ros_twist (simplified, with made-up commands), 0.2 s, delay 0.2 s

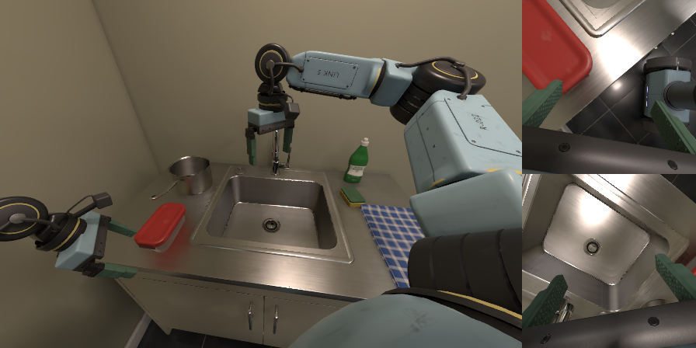R 415 -336 463, 0 0 -100, 0 100 0, 110. L 490 50 285, -1 -48 -88, -99 12 -5, 110. Camera 91 -54 682, 66 -51 -56, -61 -79 0

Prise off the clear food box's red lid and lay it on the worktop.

right_twist: {linear: {x: 0.000, y: 0.000, z: 0.000}, angular: {x: 0.00, y: 0.00, z: 0.00}}
right_gripper: {position: 0.110}
left_twist: {linear: {x: 0.025, y: 0.011, z: -0.072}, angular: {x: -0.79, y: -0.27, z: 1.00}}
left_gripper: {position: 0.110}
